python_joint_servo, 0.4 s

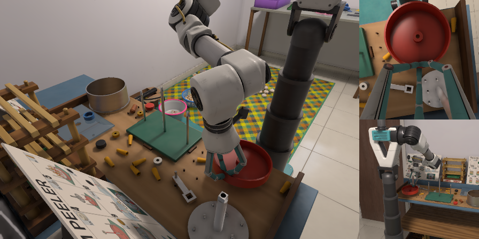R joints 46 15 -69 83 61 -95 10, 488 0 81, -24 4 -97, 62 77 -12, 0, tips 0 -4 198, 4 2 199, -8 5 199. Torso joints 540. Base. Camera 866 172 567, -60 -53 -60, -65 76 -2
arm.servo_j([0.801, 0.267, -1.208, 1.453, 1.062, -1.658, 0.172])
arm.gripper.move(0.000)
arm.move_thumb(0.000, -0.004, 0.198)
arm.move_index(0.004, 0.002, 0.199)
arm.move_middle(-0.008, 0.005, 0.199)
torso.move(0.540)
base.move(0.000, 0.000, 0.000)

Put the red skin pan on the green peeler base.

arm.servo_j([0.852, 0.542, -1.136, 1.835, 1.215, -1.790, 0.272])
arm.gripper.move(0.042)
arm.move_thumb(0.000, 0.021, 0.186)
arm.move_index(-0.029, -0.017, 0.179)
arm.move_middle(0.024, -0.014, 0.181)
